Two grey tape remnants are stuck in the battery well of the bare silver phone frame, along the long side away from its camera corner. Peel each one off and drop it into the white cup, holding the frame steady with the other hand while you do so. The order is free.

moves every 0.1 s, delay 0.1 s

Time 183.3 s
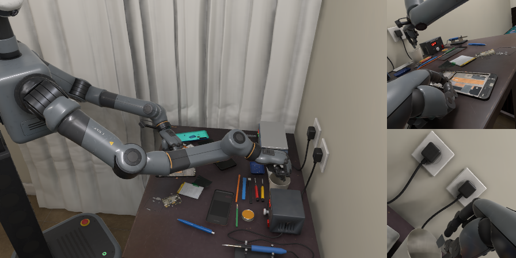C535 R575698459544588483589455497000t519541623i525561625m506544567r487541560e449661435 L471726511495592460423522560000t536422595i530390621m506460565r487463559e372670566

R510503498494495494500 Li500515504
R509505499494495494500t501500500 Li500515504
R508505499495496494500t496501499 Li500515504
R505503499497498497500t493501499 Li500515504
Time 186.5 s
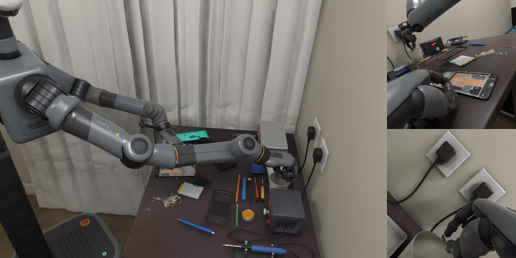C535 R579703462538592489593462505000t513542622i525561625m506544567r487541560e453657442 L471726511495592460423522560000t536422595i530390621m506460565r487463559e372670566

Rt507499501 Li500513504
Li500514504
Rt507499501 Li500514504
Li500514504
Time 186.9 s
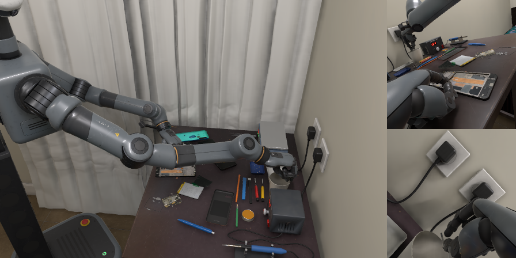C535 R579703462538592489593462505000t520541623i525561625m506544567r487541560e453657442 L471726512495592460423522560000t536422595i530390621m506460565r487463559e372670566

Rt502500500 Li500514504
Rt496500500 Li500514504
Rt493501499 Li500514504
R501502500500500503500t493501499 Li500514504
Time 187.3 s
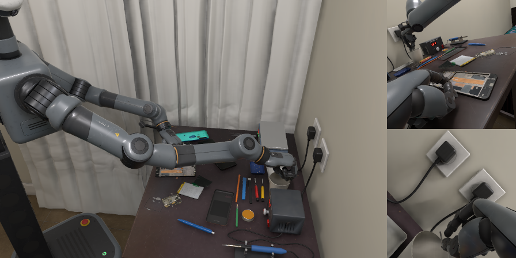C535 R579703462538592489593462505000t519541623i525561625m506544567r487541560e453657442 L471726511495592460423522560000t536422595i530390621m506460565r487463559e372670566

R501503500501499507500t493501499 Li500514504
R501502500501499509500 Li500514503
R501502500501499509500t499500500 Li500514503
R501502500501500508500t505499501 Li500514503
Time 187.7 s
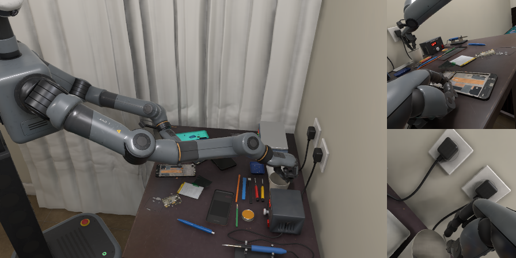C535 R579704462528596490596473506000t512542622i525561625m506544567r487541560e456653445 L471726511495592460423522560000t536422595i530390620m506460565r487463559e372670566

Rt507499501 Li500515504
Rt507499501 Li500516504
Rt507499501 Li500516505
Rt504499500 Li500516505
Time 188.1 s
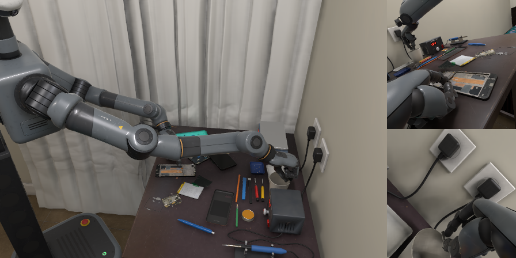C535 R579704462524597491597476506000t521541623i525561625m506544567r487541560e457652447 L471726511495592460423522560000t536422595i530390620m506460565r487463559e372670566

Rt500500499 Li500516505
R501502501t495501499 Li500515504
Rt493501500 Li500515504
R501503500t493501500 Li500515504
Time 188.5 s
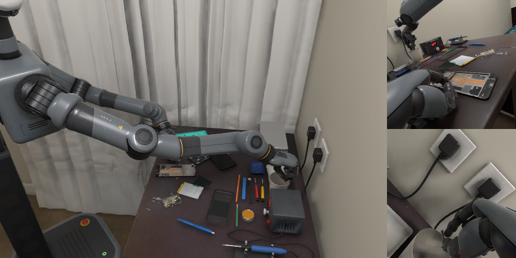C535 R579704462524597491597476506000t518541622i525561625m506544567r487541560e457652447 L471726511495592460423522560000t536422595i530390620m506460565r487463559e372670566

Rt494501499 Li500515504
Li500515504
R501502501t501500500 Li500515505
R500503501t505499501 Li500515505
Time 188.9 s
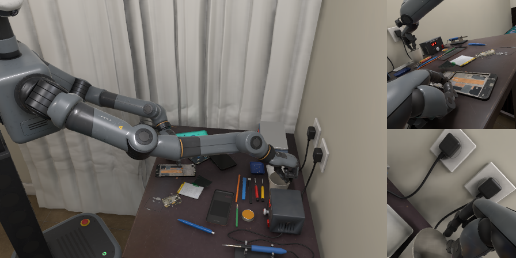C535 R579704462524597491597476506000t513542622i525561625m506544567r487541560e457652447 L471726511495592460423522560000t536422595i530390621m506460565r487463559e372670566

Rt507499501 Li500515504
Rt507499501 Li500515504
R502502500t506499501 Li500515504
R501503500t503499500 Li500515504
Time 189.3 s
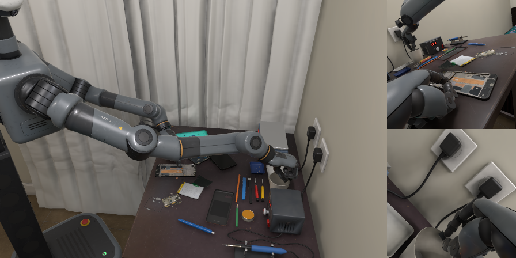C535 R579704462524597491597476506000t521540623i525561625m506544567r487541560e457652447 L471726511495592460423522560000t536422595i530390621m506460565r487463559e372670566

R501503501500499500500t499500500 Li500515504
R501503500t496501499 Li500515504
Ri500499500 Li500515504
R501503500t497501499i500499499 Li500515504
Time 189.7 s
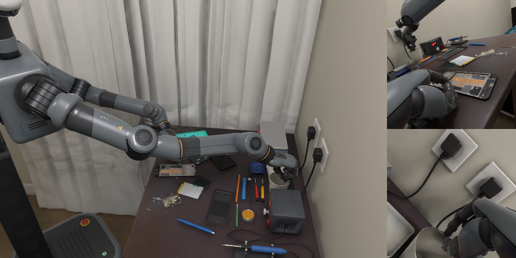C535 R579705462525596491597476507000t519541622i525561625m506544567r487541560e457652447 L471726511495592460423522560000t536422595i530390621m506460565r487463559e372670566

Li500515504
R501502500t499500500i500499499 Li500515504
R501501500 Li500515504
Ri500500501 Li500515504
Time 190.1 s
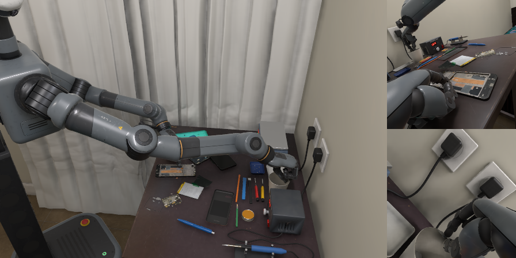C535 R579705462525597491597476507000t518541622i525560624m506544567r487541560e457652447 L471726511495592460423522560000t536422595i529390621m506460565r487463559e372670566

Ri500499500 Li500515504
Ri500498500 Li500515504
Ri500499500 Li500514504
Li500514504
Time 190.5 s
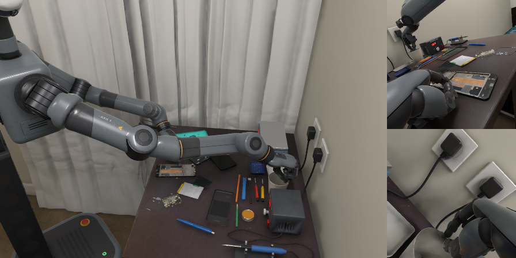C535 R579705462525597491597476507000t518541622i525559624m506544567r487541560e457652446 L471726511495592460423522560000t536422595i529390621m506460565r487463559e372670566

Ri500502501 Li500514504
R501501500i500503501 Li500514504
R501500500501501500500i500504501 Li500514504
R500499500i500501500 Li500514504
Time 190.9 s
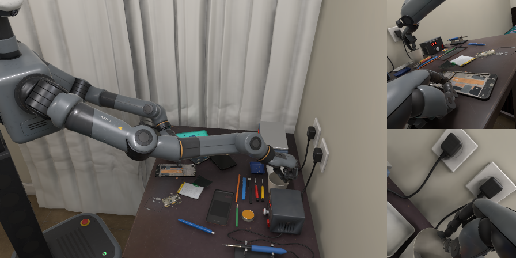C535 R578705462525597491597476506000t518541622i525561625m506544567r487541560e456653446 L471726511495592460423522560000t536422595i530390621m506460565r487463559e372670566

R499497501i500499499 Li500514504
R498495500501500499500 Li500514504
R496494500 Li500514504
R496495499501499499500 Li500514504
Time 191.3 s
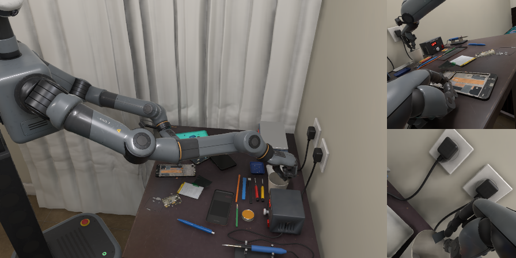C535 R577702462526596492597475505000t518541622i525560624m506544567r487541560e455654442 L471726511495592460423522560000t536422595i530390621m506460565r487463559e372670566

Li500514504
Li500514504
Li500514504
Li500514503
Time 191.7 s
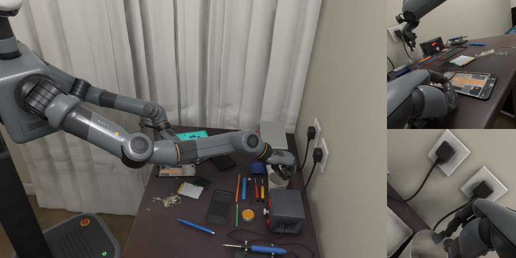C535 R576701462526596493596474506000t518541622i525560624m506544567r487541560e454654440 L471726511495592460423522560000t536422595i530390621m506460565r487463559e372670566

Li500514503
Li500514504
Li500515504
R500502501 Li500516504
R496503502 Li500515504
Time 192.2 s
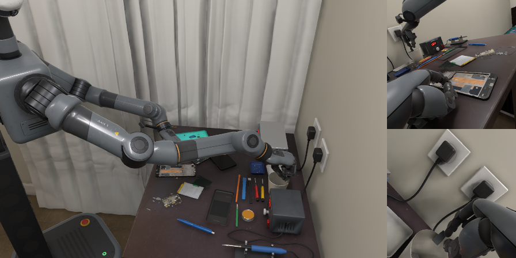C535 R576701462526596493596474506000t518541622i525560624m506544567r487541560e454655440 L471726511495592460423522560000t536422595i530390620m506460565r487463559e372670566

R491503502500500499500 Li500516504
R489502502 Li500516505
R489502502500500499500 Li500516505
R494502502 Li500516505
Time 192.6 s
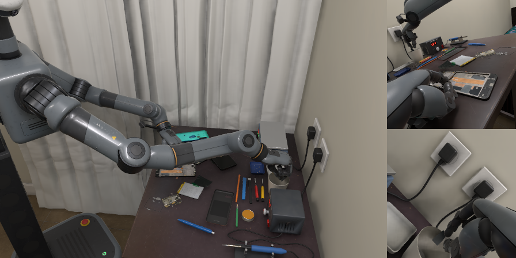C535 R572702463528596493596473506000t518541622i525560624m506544567r487541560e451658434 L471726511495592460423522560000t536422595i530390620m506460565r487463559e372670566

Li500515504
Li500515504
Li500515504
Li500515504
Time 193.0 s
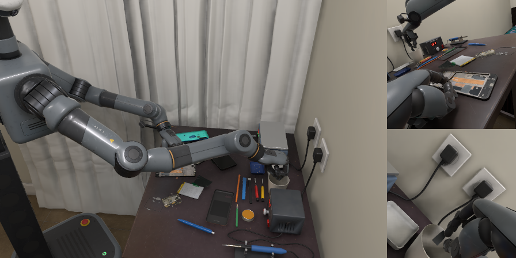C535 R571702463528596493596472506000t518541622i525560624m506544567r487541560e450658434 L471726511495592460423522560000t536422595i530390621m506460565r487463559e372670566

Re498506506 Li500515504
Re496512513 Li500515504
R500503501e495515518 Li500515504
Re495514519 Li500515504
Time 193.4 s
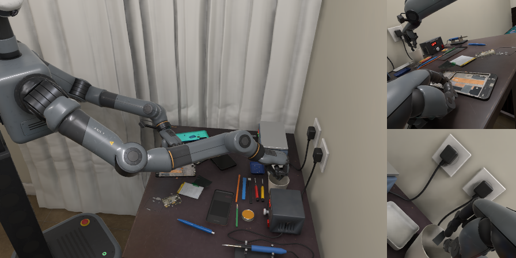C535 R571702463528596494596472506000t518541622i525560624m506544567r487541560e449662438 L471726511495592460423522560000t536422595i530390621m506460565r487463559e372670566

Re496512520 Li500515504
Re497510522 Li500515504
R501502500e496509521 Li500515504
R500501500500500494500e490513510 Li500515504
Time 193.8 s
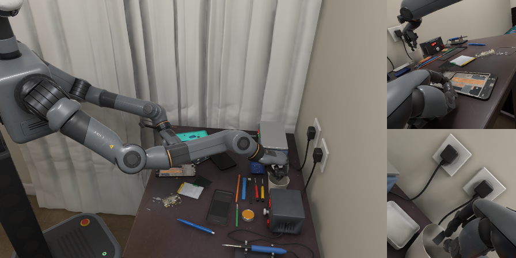C535 R571702463528596494596472506000t518541622i525560624m506544567r487541560e447667447 L471726511495592460423522560000t536422595i530390621m506460565r487463559e372670566

R498501499502499487500 Li500515504
R498500499503499483500 Li500515504
R498500500503499482500 Li500515505
R499500501503499482500 Li500515505
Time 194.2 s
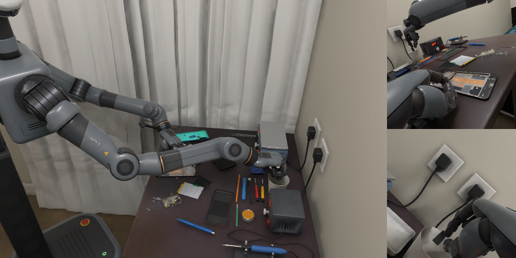C535 R571701463548587497587452505000t518541622i525560624m506544567r487541560e439675446 L471726511495592460423522560000t536422595i530390621m506460565r487463559e372670566

R499501500503499482500 Li500515504
R499502500504498482500 Li500514504
R499504501503498483500 Li500514504
R499505502502499489500 Li500514504
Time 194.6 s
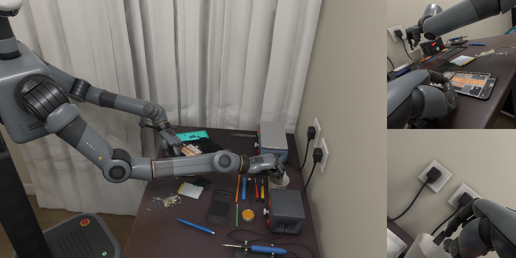C535 R571700462569572502572431504000t518541622i525560624m506544567r487541560e433680457 L471726511495592460423522560000t536422595i529390621m506460565r487463559e372670566

Li500514504
R501501501 Li500515504
Li500515504
Li500515504
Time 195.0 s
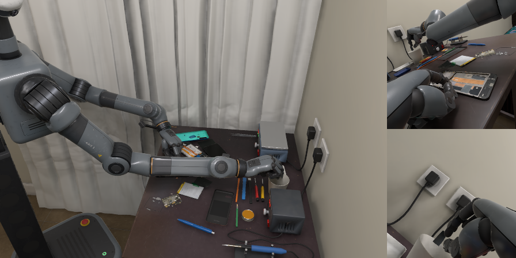C535 R570701463572570503570428504000t518541622i525560624m506544567r487541560e433680461 L471726511495592460423522560000t536422595i529390621m506460565r487463559e372670566

Li500514504
R502500499498501506500 Li500514504
R503500497496502512500 Li500514504
R502503495496503515500 Li500514504
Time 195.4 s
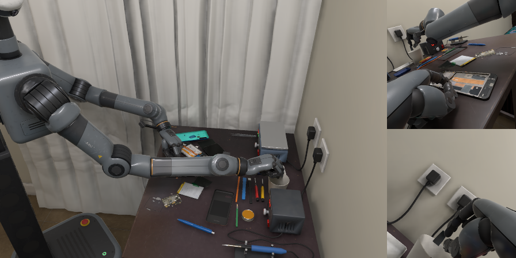C535 R570700463566575499575434505000t518541622i525560624m506544567r487541560e434680453 L471726511495592460423522560000t536422595i530390621m506460565r487463559e372670566

R501506496496502517500 Li500514504
R502505497495502517500 Li500514503
R503504496494502516500 Li500514503
R503503495495502515500 Li500514504
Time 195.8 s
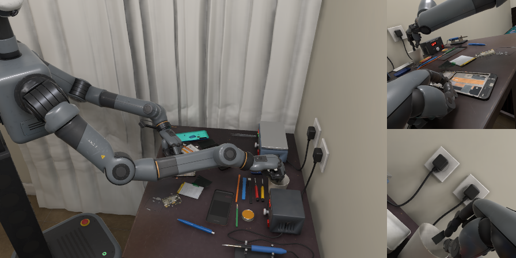C535 R570703460546588491589454506000t518541622i525560624m506544567r487541560e440674443 L471726511495592460423522560000t536422595i530390620m506460565r487463559e372670566

R503502495495501513500 Li500515504
R503501495496501512500 Li500515504
R503501495497501510500 Li500515504
R503501496498501507500 Li500515504
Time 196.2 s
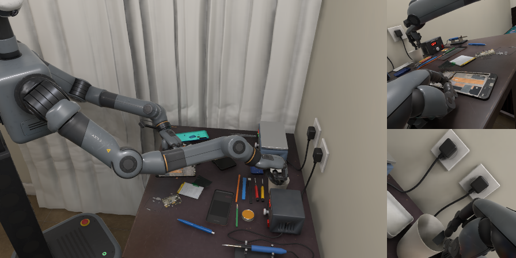C535 R570703458530594485595470506000t518541622i525560624m506544567r487541560e446668444 L471726511495592460423522560000t536422595i530390620m506460565r487463559e372670566

R502502496499500504500 Li500515504
R502501496 Li500515505
R502501496 Li500516505
R502501496 Li500515505
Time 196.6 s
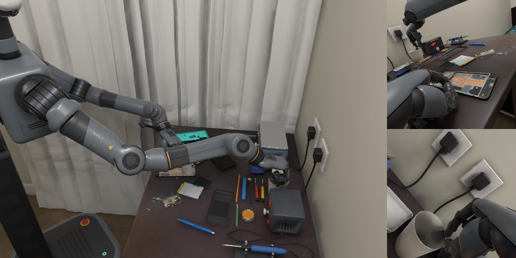C535 R570703456527595485596474506000t518541622i525560624m506544567r487541560e447666444 L471726511495592460423522560000t536422595i530390621m506460565r487463559e372670566

R501502497 Li500515504
R501502498 Li500515504
Li500515504
Li500515504
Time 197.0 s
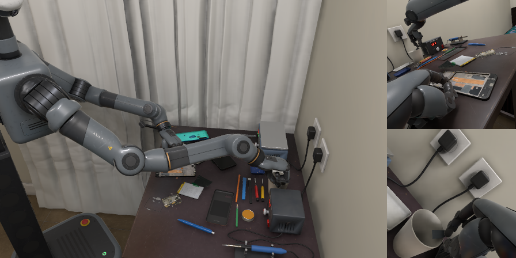C535 R570703455527595485596474506000t518541622i525560624m506544567r487541560e447666444 L471726511495592460423522560000t536422595i530390621m506460565r487463559e372670566

Li500515504
Li500515504
R501500503502500501500 Li500515504
R501499507505499501500 Li500515504
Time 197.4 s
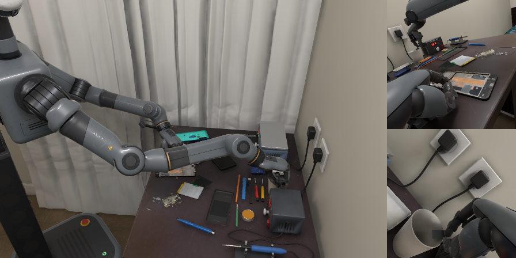C535 R570703455526595486596474506000t518541622i525560624m506544567r487541560e447666444 L471726511495592460423522560000t536422595i529390621m506460565r487463559e372670566

R508498514506499501500 Li500515504
R514498520507499501500 Li500515504
R512498520508498501500 Li500515504
R505499514508498500500 Li500515504
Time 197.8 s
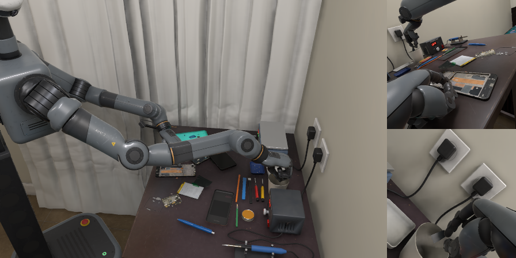C535 R574702463525597496597475506000t518541622i525560624m506544567r487541560e451662449 L471726511495592460423522560000t536422595i529390621m506460565r487463559e372670566

R502500507505498500500 Li500515504
Li500515504
Li500515504
Li500515504
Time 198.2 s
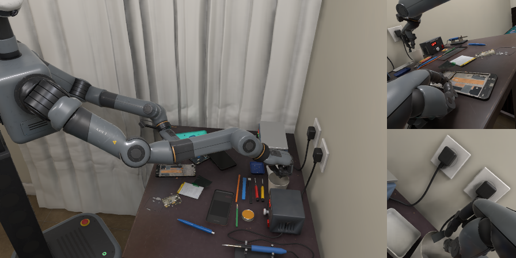C535 R574702465526597501596474506000t518541622i525560624m506544567r487541560e451662449 L471726511495592460423522560000t536422595i530390621m506460565r487463559e372670566

Li500514504
Li500514504
R500504497501500502500 Li500514504
R499507494501500503500 Li500514504
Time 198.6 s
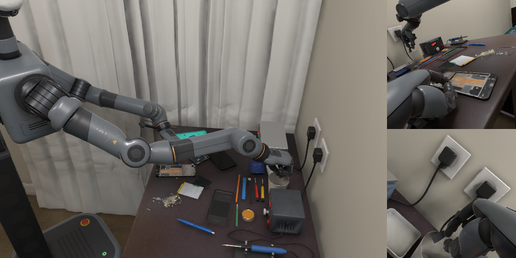C535 R574702464525597501597475506000t518541622i525560624m506544567r487541560e451662449 L471726511495592460423522560000t536422595i530390621m506460565r487463559e372670566

R500506495500500503500 Li500515504
Li500515504
Li500514504
Li500514504
